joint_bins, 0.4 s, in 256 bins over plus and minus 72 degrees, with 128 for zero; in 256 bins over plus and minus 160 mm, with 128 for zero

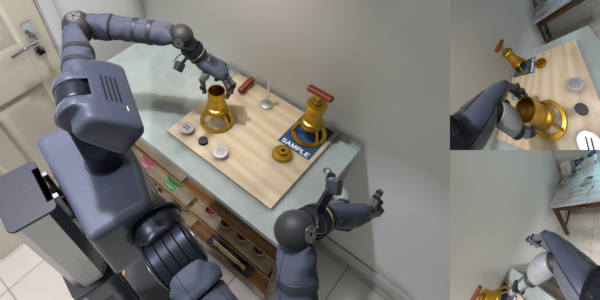R joints 11 71 29 142 -120 85 -50, 455 -331 352, 75 56 -36, 51 -83 -22, 96, tips 15 -12 123, 21 106 124, 4 106 125, -13 107 122, -28 104 102. L joints 110 69 -108 116 99 -51 -3, 491 230 156, 0 0 -100, -67 74 0, 64, tips 15 -7 125, 24 -86 125, 6 -86 125, -10 -41 64, -22 -40 58. Torso joints 670. Base. Camera -1 -492 1030, 35 47 -81, 80 -59 0

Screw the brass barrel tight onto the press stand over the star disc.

128 128 128 128 128 128 128 255 128 128 128 128 128 128 128 128 128 128 128 128 128 128 128 136 121 120 145 78 108 228 169 128 128 128 128 128 128 128 128 128 128 128 129 129 128 129 128 128 128 128
